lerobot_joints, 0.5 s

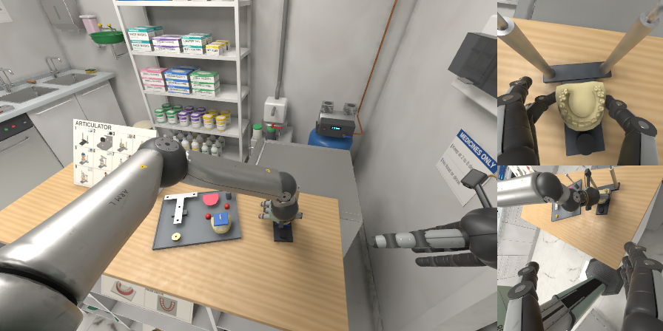R joints 54 75 -18 139 -77 29 -129, 393 -187 364, 20 64 -74, 42 -74 -52, 126, tips 0 -75 145, 23 74 147, 0 74 147, -23 74 147. L joints 87 10 -114 80 -54 -32 -110, 668 22 50, 56 2 -83, 3 -100 0, 65, tips 0 44 145, 23 -79 145, 0 -39 146, -23 -79 145. Torso joints 856. Base. Camera 139 18 695, 76 19 -62, 24 -97 0
{"right_j1.pos": 54.2, "right_j2.pos": 75.0, "right_j3.pos": -17.9, "right_j4.pos": 139.4, "right_j5.pos": -76.9, "right_j6.pos": 28.5, "right_j7.pos": -128.8, "right_grip.pos": 100, "right_thumb_x.pos": 0.0, "right_thumb_y.pos": -75.3, "right_thumb_z.pos": 145.1, "right_index_x.pos": 23.0, "right_index_y.pos": 73.7, "right_index_z.pos": 146.7, "right_middle_x.pos": 0.0, "right_middle_y.pos": 73.7, "right_middle_z.pos": 146.7, "right_ring_x.pos": -23.0, "right_ring_y.pos": 73.7, "right_ring_z.pos": 146.7, "left_j1.pos": 86.6, "left_j2.pos": 9.6, "left_j3.pos": -113.8, "left_j4.pos": 80.3, "left_j5.pos": -54.2, "left_j6.pos": -32.1, "left_j7.pos": -109.7, "left_grip.pos": 52, "left_thumb_x.pos": 0.0, "left_thumb_y.pos": 44.1, "left_thumb_z.pos": 144.8, "left_index_x.pos": 23.0, "left_index_y.pos": -78.5, "left_index_z.pos": 144.6, "left_middle_x.pos": 0.0, "left_middle_y.pos": -39.0, "left_middle_z.pos": 146.4, "left_ring_x.pos": -23.0, "left_ring_y.pos": -78.5, "left_ring_z.pos": 144.6, "t1.pos": 856.2, "forward.pos": 0.0, "left.pos": 0.0, "turn_left.pos": 0.0}

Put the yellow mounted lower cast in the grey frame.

{"right_j1.pos": 54.1, "right_j2.pos": 75.1, "right_j3.pos": -17.9, "right_j4.pos": 139.5, "right_j5.pos": -76.8, "right_j6.pos": 28.6, "right_j7.pos": -128.7, "right_grip.pos": 100, "right_thumb_x.pos": 0.0, "right_thumb_y.pos": -75.3, "right_thumb_z.pos": 145.1, "right_index_x.pos": 23.0, "right_index_y.pos": 73.6, "right_index_z.pos": 146.8, "right_middle_x.pos": 0.0, "right_middle_y.pos": 73.6, "right_middle_z.pos": 146.8, "right_ring_x.pos": -23.0, "right_ring_y.pos": 73.6, "right_ring_z.pos": 146.8, "left_j1.pos": 86.7, "left_j2.pos": 9.7, "left_j3.pos": -113.8, "left_j4.pos": 80.5, "left_j5.pos": -54.3, "left_j6.pos": -32.1, "left_j7.pos": -109.6, "left_grip.pos": 54, "left_thumb_x.pos": 0.0, "left_thumb_y.pos": 45.2, "left_thumb_z.pos": 144.8, "left_index_x.pos": 23.0, "left_index_y.pos": -78.2, "left_index_z.pos": 144.7, "left_middle_x.pos": 0.0, "left_middle_y.pos": -39.7, "left_middle_z.pos": 147.0, "left_ring_x.pos": -23.0, "left_ring_y.pos": -78.2, "left_ring_z.pos": 144.7, "t1.pos": 856.2, "forward.pos": 0.1, "left.pos": 0.0, "turn_left.pos": 0.0}
